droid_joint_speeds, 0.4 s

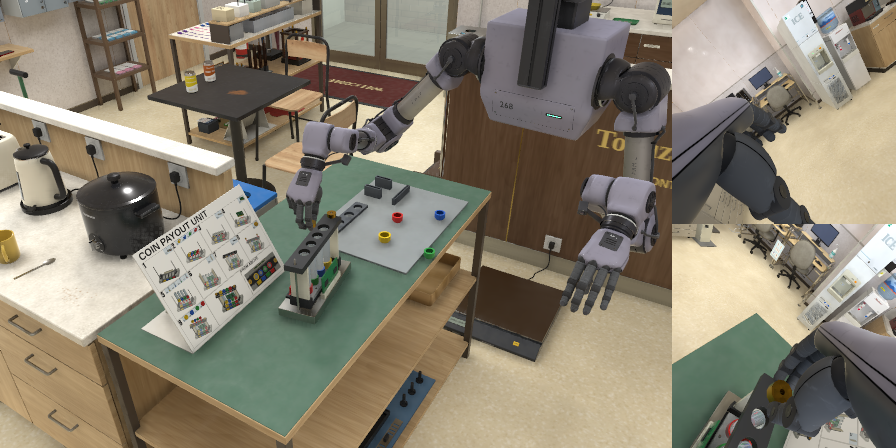R joints 3 39 117 43 -77 2, 483 -386 286, 0 0 -100, 96 29 0, 20, tips 14 28 124, 22 64 125, 5 64 125, -12 43 55, -28 40 50. L joints 0 12 138 7 -80 11, 470 294 367, 34 -3 -94, -94 -3 -33, 96, tips 15 12 123, 26 -105 124, 5 -106 125, -16 -106 122, -40 -102 103. Torso joints 669. Base. Camera 1458 513 1116, -65 -54 -53, -63 78 -3

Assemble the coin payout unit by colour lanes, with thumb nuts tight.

[0.26, -0.09, -0.32, 0.29, -0.09, -0.63, 0.95, 0.002, 0.002, 0.000, 0.000, 0.000, 0.000, 0.000, 0.000, 0.000, 0.000, 0.000, 0.000, 0.000, 0.000, 0.000, 0.00, 0.00, 0.00, 0.00, 0.00, 0.00, 0.00, 0.000, 0.000, 0.000, 0.000, 0.000, 0.000, 0.000, 0.000, 0.000, 0.000, 0.000, 0.000, 0.000, 0.000, 0.000, 0.000, 0.000, 0.000, 0.000]
